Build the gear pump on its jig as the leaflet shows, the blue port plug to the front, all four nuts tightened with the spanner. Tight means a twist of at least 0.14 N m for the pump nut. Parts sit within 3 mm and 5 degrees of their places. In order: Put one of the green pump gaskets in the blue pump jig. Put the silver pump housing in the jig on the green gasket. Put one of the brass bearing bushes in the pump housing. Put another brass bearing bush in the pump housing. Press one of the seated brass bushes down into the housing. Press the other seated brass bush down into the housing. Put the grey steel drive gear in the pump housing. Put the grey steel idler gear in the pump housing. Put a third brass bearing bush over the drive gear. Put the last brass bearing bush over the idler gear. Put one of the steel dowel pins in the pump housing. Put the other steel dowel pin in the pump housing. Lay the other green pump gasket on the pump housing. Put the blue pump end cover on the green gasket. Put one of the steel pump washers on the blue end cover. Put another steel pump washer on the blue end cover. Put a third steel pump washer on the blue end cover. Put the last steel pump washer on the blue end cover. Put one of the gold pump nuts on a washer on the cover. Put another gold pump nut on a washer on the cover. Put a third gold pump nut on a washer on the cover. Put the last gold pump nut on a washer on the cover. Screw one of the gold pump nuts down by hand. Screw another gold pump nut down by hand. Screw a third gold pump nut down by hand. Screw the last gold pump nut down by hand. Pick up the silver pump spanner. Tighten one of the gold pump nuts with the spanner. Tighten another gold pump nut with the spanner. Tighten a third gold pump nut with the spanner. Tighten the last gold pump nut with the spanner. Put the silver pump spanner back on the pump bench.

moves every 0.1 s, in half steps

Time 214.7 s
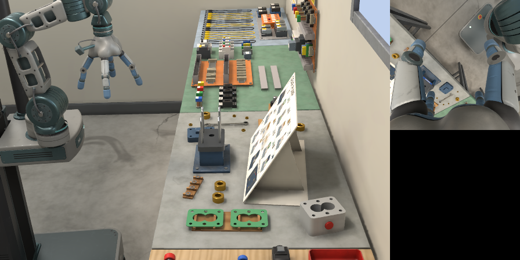C526 R423650645500600500494500600160t500407658i593500658m500593658r407500658e354606651

hold
R500494500
R500480500e500482500
R500464500e500464500
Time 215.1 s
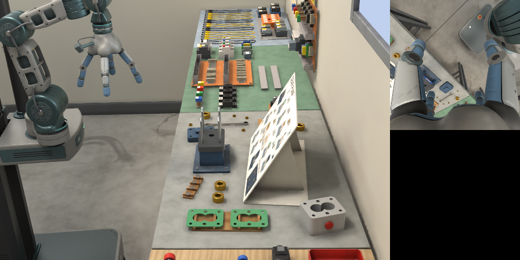C526 R423647645500600500494500600160t500407658i593500658m500593658r407500658e354605651

R500452500e500456500
R500450500e503458501
R500456500e503458501
R500460500e500458500
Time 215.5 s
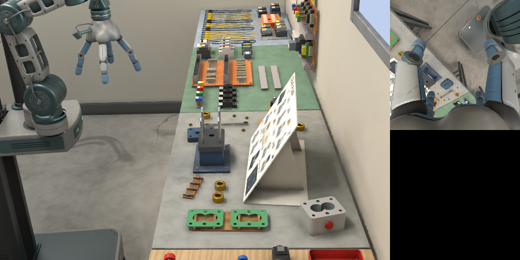C526 R423637645500600500494500600160t500407658i593500658m500593658r407500658e354595651

R500470500e497458499
R500484500e497472499
hold
R500500500
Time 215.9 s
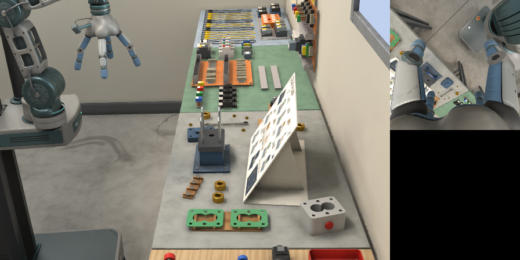C526 R423634645500600500494500600160t500407658i593500658m500593658r407500658e354589651

hold
hold
hold
B502500495
B505500487
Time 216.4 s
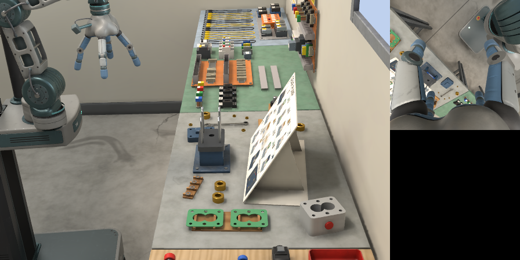C526 R423634645500600500495500600160t500407658i593500658m500593658r407500658e354590651

B508500476
B511500465
B514499456
B517499448
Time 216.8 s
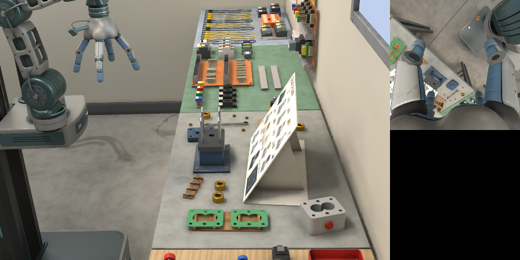C526 R423634636500600500505500600160t500407658i593500658m500593658r407500658e355590650

B520499442
R499500498 B522499437
B524498431
B525498426
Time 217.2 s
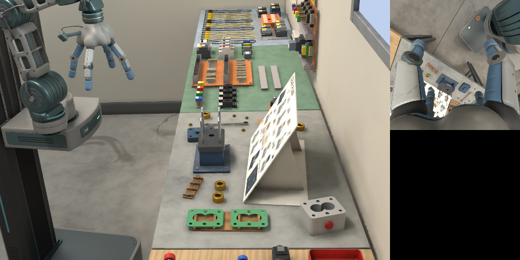C526 R421634620500600500525500597160t500407658i593500658m500593658r407500658e357590646

B526498425
B526498425
B526498424
B526498425
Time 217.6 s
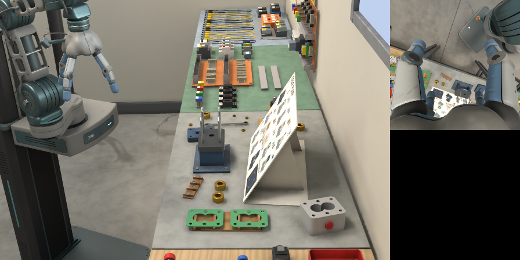C526 R414634601500600500547500588160t500407658i593500658m500593658r407500658e358590642

B525498427
B523498432
B522498437
B520499444
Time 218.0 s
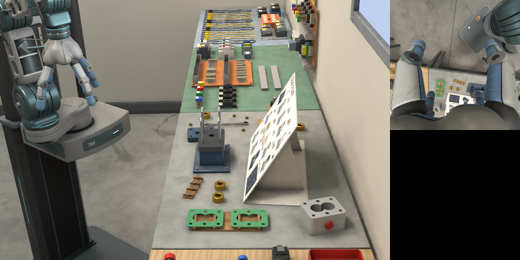C526 R404634585500600500565500576160t500407658i593500658m500593658r407500658e359590637

B517499452
B514499459
B511499467
R502500500 B507499477
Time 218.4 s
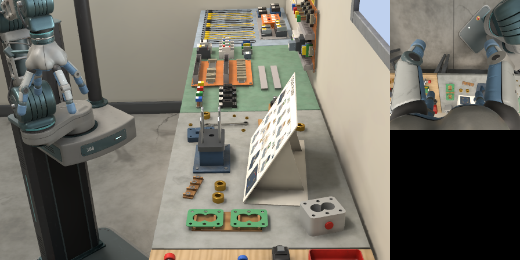C526 R397634577500600500575500567160t500407658i593500658m500593658r407500658e358590634

B504499487
B502499498
B505499510
B512500523
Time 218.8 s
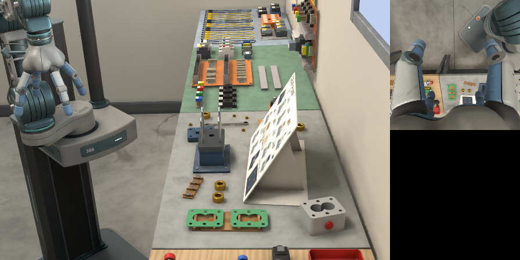C526 R397634575500600500575500566160t500407658i593500658m500593658r407500658e359590633

R504500498 B519500538
B525501551
B530501562
B534502570
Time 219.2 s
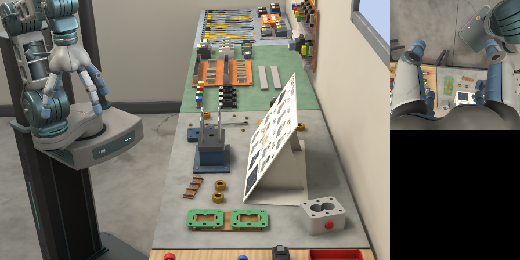C526 R417634571500600500566500575160t500407658i593500658m500593658r407500658e372590623

R502500498 B536502575
B537503577
R501500503 B538503577
B536503573
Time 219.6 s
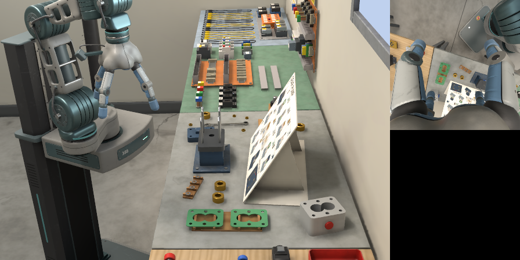C526 R450634572500600500547500588160t500407658i593500658m500593658r407500658e395590612

B533503566
B529502558
B525502547
R498500499 B519501535
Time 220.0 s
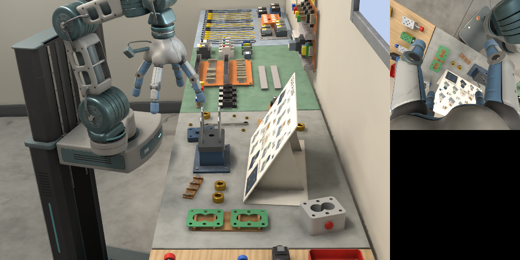C526 R477634577500600500530500595160t500407658i593500658m500593658r407500658e414590607

B511501521
R496498499 B504501507
hold
R498500499
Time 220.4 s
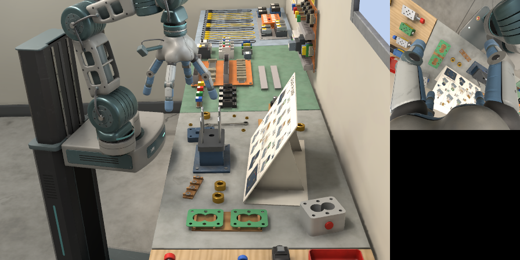C526 R482634579500600500527500596160t500407658i593500658m500593658r407500658e418589607

hold
hold
hold
B500500500 E509505
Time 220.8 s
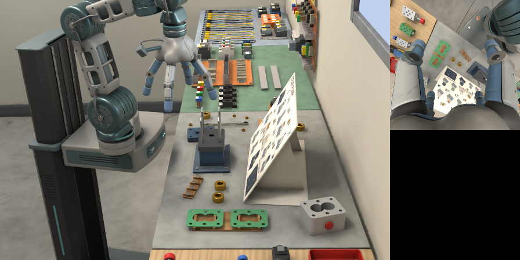C526 R482634579500600500527500596160t500407658i593500658m500593658r407500658e418590607

E532519
E563537
E587552
E593555
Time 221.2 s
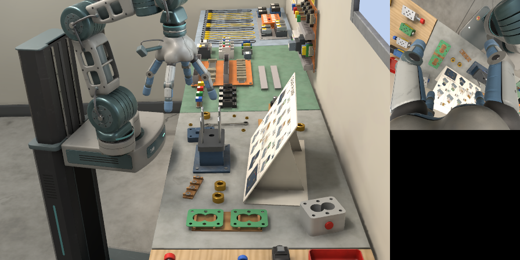C526 R482634579500600500527500596160t500407658i593500658m500593658r407500658e418590607

E577546
E547528
hold
hold
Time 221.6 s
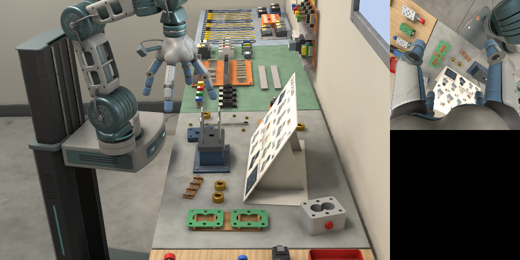C526 R482634579500600500527500596160t500407658i593500658m500593658r407500658e418590607

hold
hold
hold
hold
R503518497500502500500t500508500i492500500m500492500r508500500
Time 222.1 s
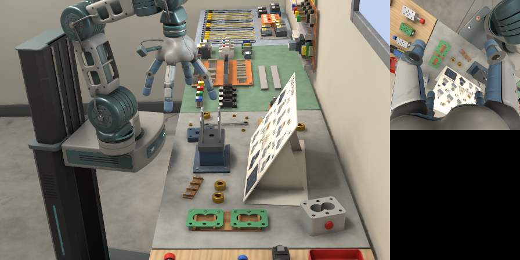C526 R482635579500600500527500596160t500407658i593500658m500593658r407500658e418590607

R507540491500506500500t500512500i488500500m500488500r512500500
R511568485500512500500t500511500i489500500m500489500r511500500
R515592478500518500500t500509499i490500499m500490499r510500499
R518608475500522500500t500508501i488500502m500488502r512500502
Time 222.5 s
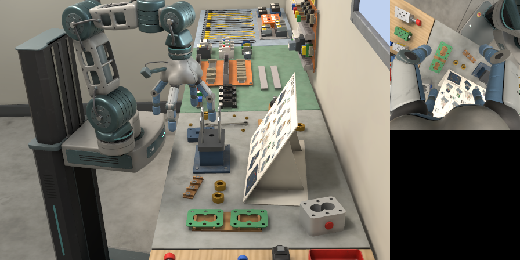C526 R484651575499600500537500593138t500422658i579500658m500579658r421500658e419589606

R519616472499526498500t500503500i497500500m500497500r503500500
R519618472499528498500t500510501i486500501m500486501r514500501
R519618472499530498500t500520501i471500500m500471500r529500500
R521618473497530499500t500503500i496500500m500496500r504500500
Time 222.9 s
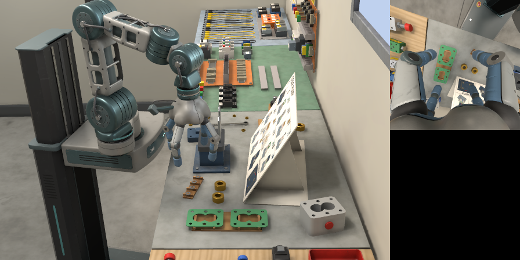C526 R489677569500600501555500583102t500437659i558500659m500558659r442500659e427588603

R521618473497530499500t500490498i512500498m500512498r488500498
R519618474499528498500t500486498i519500498m500519498r481500498
R518616475499526498500t500493499
R516602476497522499500
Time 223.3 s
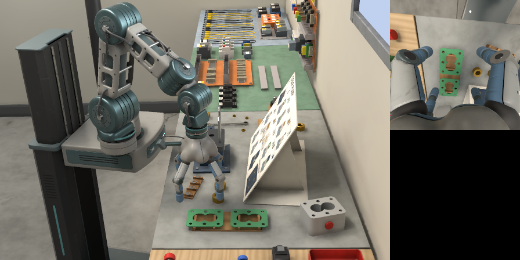C526 R492702564499600501571500570132t500424657i575500658m500575658r425500658e444589594

R515584480497516499500
R512562486499510498500
R509540490499506498500
R504518494
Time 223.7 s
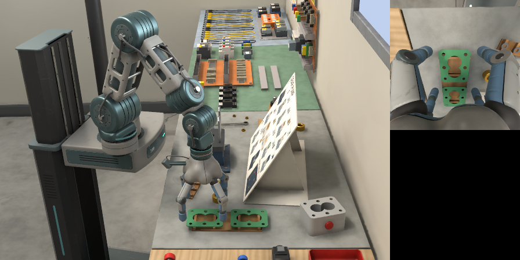C526 R495714561500600500576500566133t500424657i576500657m500576657r424500657e455593587

hold
R500500500500502500500
hold
hold
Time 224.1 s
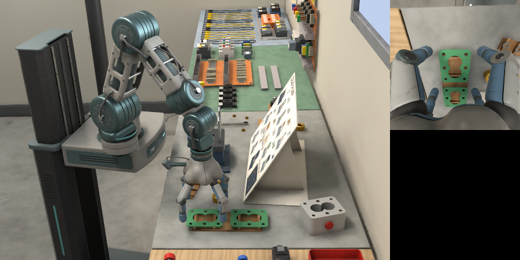C526 R495714561500600500576500565133t500424657i576500657m500576657r424500657e456594586

R500520500
R500540500
R500546500
R500538500
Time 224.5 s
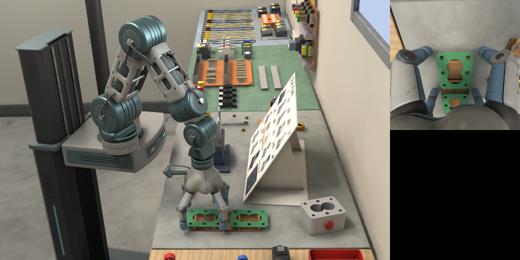C526 R495721561500600501576500565133t500424657i576500657m500576657r424500657e460596584

R500520500
hold
R501500502
Re494502501
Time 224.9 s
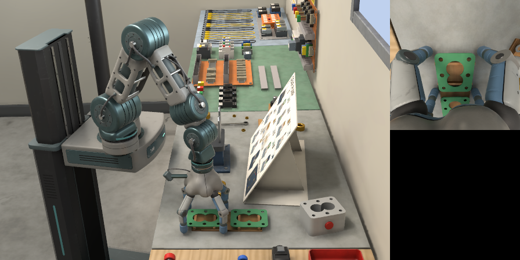C526 R495723561500600500576500565133t500424657i576500657m500576657r424500657e462597582

R500500500
hold
Rt500506500i495500500m500495500r505500500
hold
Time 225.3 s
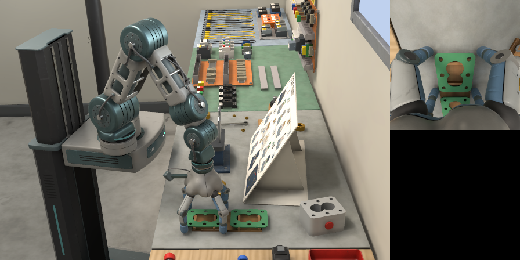C526 R495723561500600500576500565128t500427657i574500657m500574657r426500657e461598582

Rt500505500i495500500m500495500r505500500
Rt500505500i495500500m500495500r505500500
Rt500506500i495500500m500495500r505500500
Ri495500500m500495500r505500500
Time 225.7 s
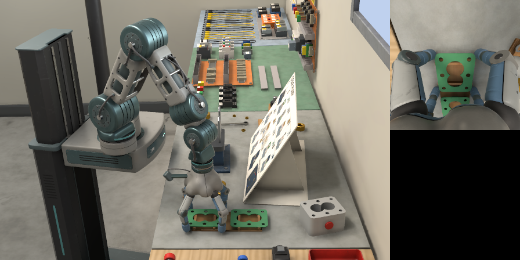C526 R495723561500600500576500565116t500434657i568500657m500569657r431500657e461598582

Rt500505500i495500500m500495500r505500500
Rt500501500i495500500m500499500r505500500
Rt500501500i498500500m500498500r502500500
Rt500505500i493500500m500492500r507500500
hold
hold
Rr507500501
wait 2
R500482500
R501460502500502500500
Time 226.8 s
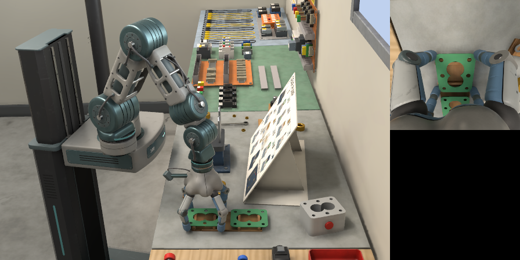C526 R495722561500600500576500565114t500435657i566500657m500568657r434500658e460597583

R501436513500512500500
R504418529500524500500
R506412550500532500500
R505416567500538500500
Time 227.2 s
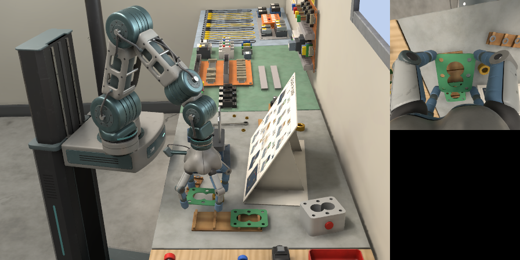C526 R495706567500600500585500552114t500435657i566500657m500568657r434500658e450591593

R506424580500544500500
R507432588501546502500
R507438593503548501500
R508444595503548501500
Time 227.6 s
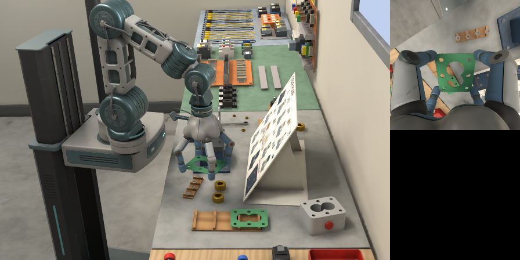C526 R497690585500600499598500521114t500435657i566500657m500568657r434500658e437588604

R509448596503550501500e462506512
R509452598503550501500e472506495
R508454599502550499500e481506491
R508458601502550499500e495508493
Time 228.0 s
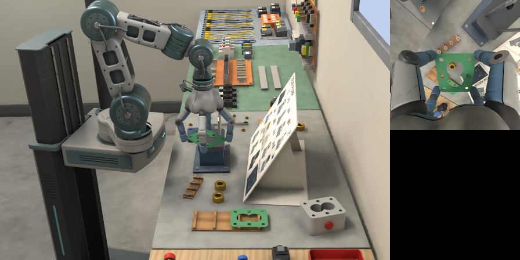C526 R498680605501600499599499484114t500435657i566500657m500568657r434500658e430590605

R510462605503548501500e508510492
R510466605503548501500
R509470607503548501500
R510476609503546501500
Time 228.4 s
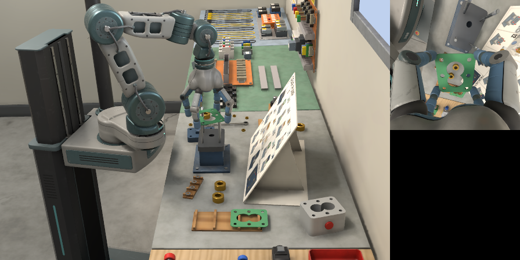C526 R500672627500600499587499450114t500435657i566500657m500568657r434500658e433592603

R510486609500540500500
R509498603500536500500
R506518580502528499500
R503536553503520501500
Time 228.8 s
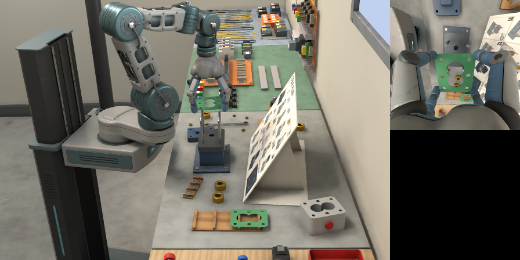C526 R501672648500600499570499429114t500435657i566500657m500568657r434500658e445591606

R502540525503512501500
R501534508502504499500
R501518502
hold
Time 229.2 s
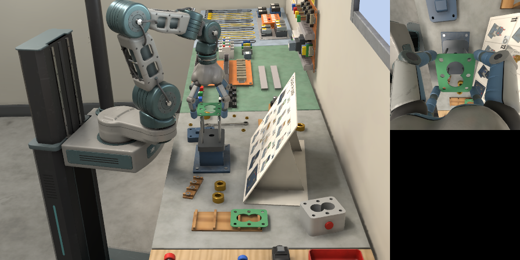C526 R502679651500600499566499425114t500435657i566500657m500568657r434500658e449590609

R500500500
hold
R499502498
R502506499
R503512501501500502500
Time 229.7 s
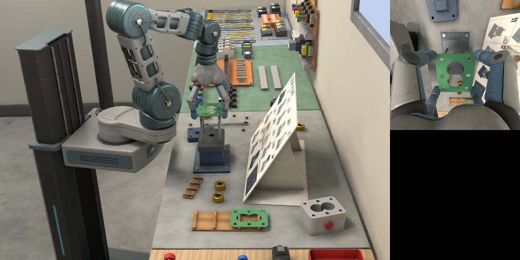C526 R502680651500600500566500425114t500435657i566500657m500568657r434500658e449590609

R503516501e512492503
R502518499e513492501
R499522498e512494503
R500528500e513494505
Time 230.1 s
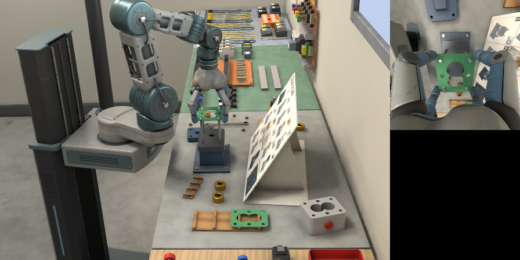C526 R502684651499600500566500425114t500435657i566500657m500568657r434500658e451589610

R500540500e519494509
R499546498
R500550500
R501548502
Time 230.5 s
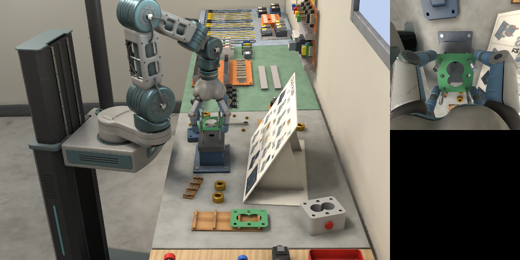C526 R502693651499600500566500425114t500435657i566500657m500568657r434500658e456588613

R500540500
R499530498
R500518500
hold
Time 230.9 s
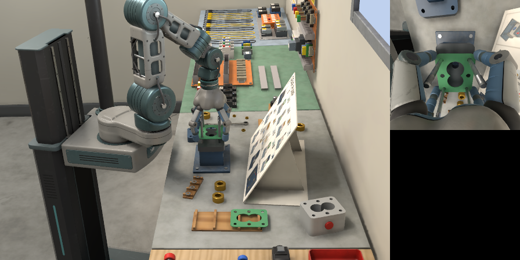C526 R502700651499600500566500425114t500435657i566500657m500568657r434500658e460588617

hold
Rt500503501i495501501m500494501r505501500
Rt500501500i498500500m500498500r502500500
Rt500499500i501500500m500501500r499500500
Rt500497500i503500500m500503500r497500500
Rt500495500i505500500m500505500r495500500
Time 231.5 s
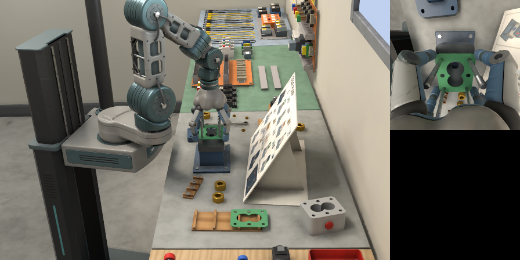C526 R502700651499600500566500425118t500433657i568500657m500570657r431500658e460588617

Rt500491500i507500500m500507500r492500500
Rt500494500i505500500m500507500r491500500
Rm500503500
Rr495500499
Rm500499500r500500499
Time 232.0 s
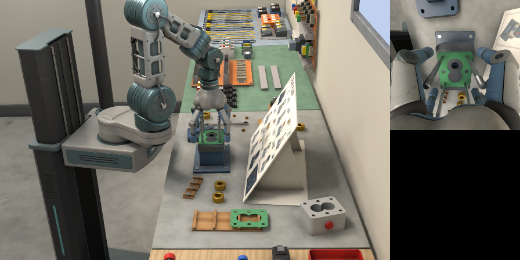C526 R502700652499600500566500425131t500426658i573500658m500576657r422500657e460588617

Rr502500500
Rm500498500r505500500
Rt500503500i495500500m500494501r505500501
Rt500505500i492500500m500492501r507500501
Ri494500501
Rt500504500i495500500
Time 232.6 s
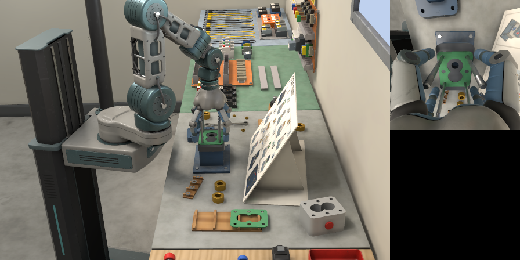C526 R502700651499600500566500425120t500430657i568500658m500569658r429500658e460588617

Rt500503500m500497500
Ri499500500m500499500e499506492
hold
Rt500499500i501500500m500501500r499500500
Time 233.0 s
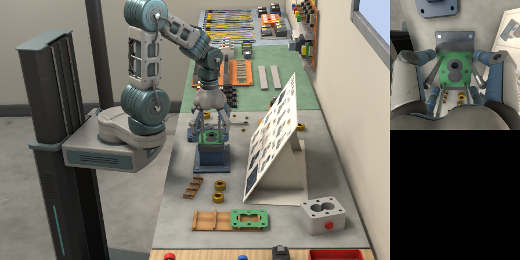C526 R502700651500600500566500425116t500433657i566500658m500567658r430500658e460589616

R501498502t500499500r499500500
R500484500m500501500r499500500
R499466498t500499500i501500500m500501500r499500500
R500448500t500491500i510500500m500508500r492500500e466502482
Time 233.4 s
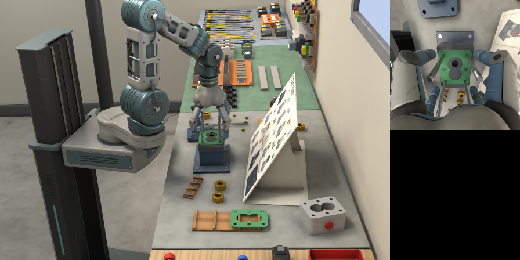C526 R502697651500600500566500425117t500432657i566500658m500568658r429500658e458589614

R501432502r494500500e463500481
R500424504e464500476
R500420496m500503499r499500499e478498479
R513434490500500500500e488498488
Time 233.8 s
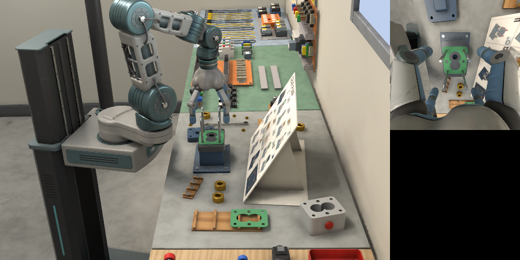C526 R502681651500600500566500425133t500424658i575500658m500575658r424500658e450589609

R531450487499496498500e498498496
R555454472498492496500e511498504
R576450459498492496500e523498508
R590446451499490494500e531502511
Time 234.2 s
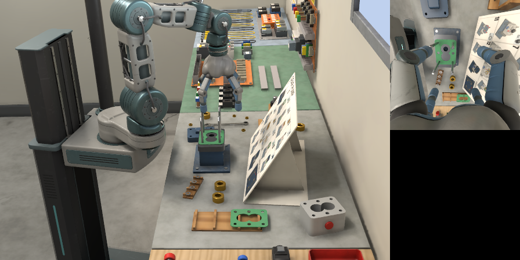C526 R513669646502600500570499428134t500423658i576500658m500576657r424500657e452588609

R597444447499490492500e537506510
R603444445499490492500
R602448443499492494500
R600452444499494494500
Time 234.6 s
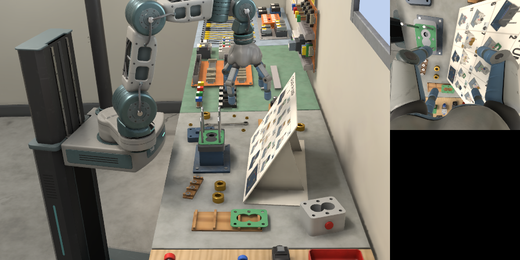C526 R534657634506600500575496434134t500423658i576500658m500576657r424500657e462590611

R597458443499496494500
R593464443499500494500
R590472442499504494500
R582482447500506496500
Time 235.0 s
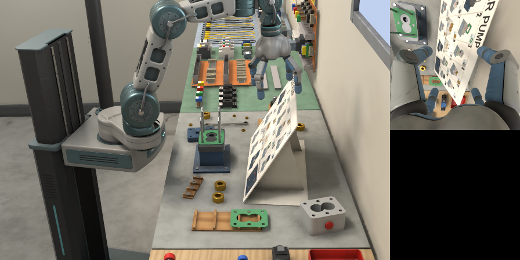C526 R555649621510600501575493434134t500423658i576500658m500576657r424500657e477593612

R573490451501506497500
R571492448501510497500e574542490
R577494436502514495500e583552491
R583500425502516495500e589552490
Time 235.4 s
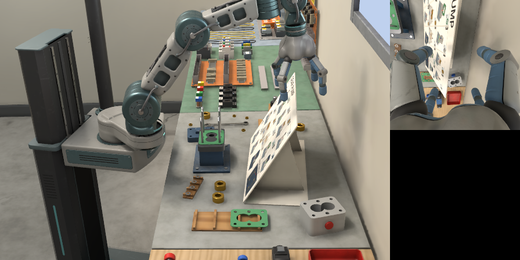C526 R570647610511599501570493429134t500423658i576500658m500576657r424500657e494603610

R576512418500518496500e581548485
R562526417498518494500e562544478
R544540414498516494500
R526552413498514494500
